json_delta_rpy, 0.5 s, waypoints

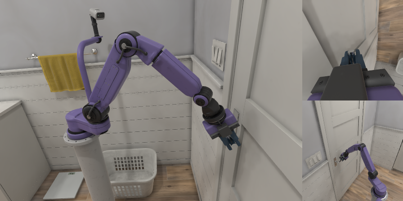R 599 -162 1004, 50 0 -86, -86 -1 -50, 20. Camera 362 -643 1416, -5 90 -43, 100 2 -9

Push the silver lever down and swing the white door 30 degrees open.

{"arm": {"position": {"x": -0.4, "y": 6.9, "z": -24.4}, "rotation": {"roll": 15.1, "pitch": 0.5, "yaw": -0.3}, "grip": 0.00}}
